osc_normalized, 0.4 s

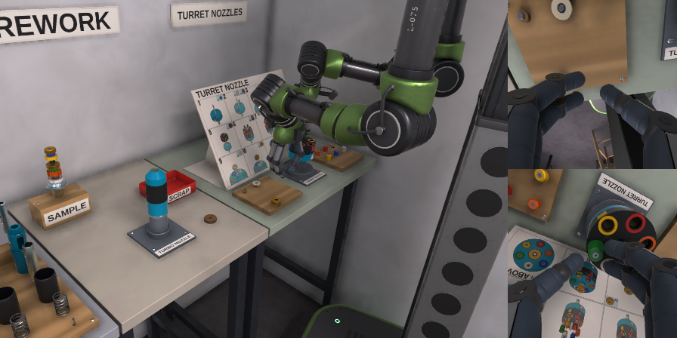R 378 -170 147, 0 0 -100, -28 96 0, 20, tips 0 -17 146, 12 21 147, -12 19 147. L 349 35 92, 0 0 -100, -48 -88 0, 15, tips 0 16 145, 12 -16 146, -12 -16 147. Base. Camera -11 961 602, 39 -80 -46, -88 -47 6

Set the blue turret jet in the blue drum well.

[-0.161, -0.289, -0.015, 0.002, 0.000, -0.164, 0.65, 0.000, 0.000, 0.000, 0.000, -0.022, -0.005, 0.000, -0.015, -0.008, -0.001, 0.002, 0.000, 0.000, 0.000, 0.000, 0.76, 0.000, 0.000, 0.000, 0.000, 0.000, 0.000, 0.000, 0.000, 0.000, 0.000, 0.000, 0.000]
